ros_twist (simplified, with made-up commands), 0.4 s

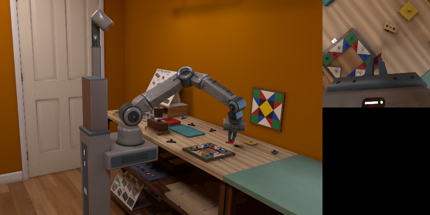R 503 -343 94, 23 32 -92, 82 -58 0, 12. Base. Camera -696 -1499 604, 53 82 -21, 85 -53 2

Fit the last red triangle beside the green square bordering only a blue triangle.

twist: {linear: {x: -0.125, y: 0.039, z: 0.002}, angular: {x: 0.00, y: 0.00, z: 0.70}}
gripper: {position: 0.000}
cmd_vel: {linear: {x: 0.000, y: 0.000}, angular: {z: 0.000}}
